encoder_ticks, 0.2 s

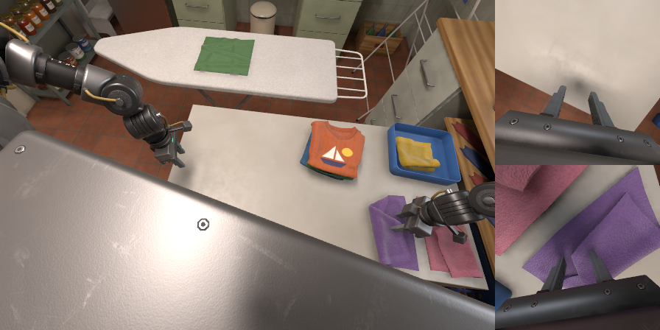R joints 56 55 -92 94 -58 -17 45, 421 -396 806, 1 7 -100, -97 22 1, 44. L joints 81 64 -125 123 -43 -23 76, 346 360 881, 8 -16 -98, -88 -48 0, 44. Torso joints 856. Base. Camera 108 22 1530, 41 16 -90, 36 -93 0
2682,2679,1006,3113,1394,1849,2561,44,2964,2777,629,3443,1563,1786,2911,44,856,0,0,2048

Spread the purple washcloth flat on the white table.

2678,2677,1006,3108,1400,1848,2555,44,2964,2777,629,3443,1563,1786,2911,44,856,0,0,2048
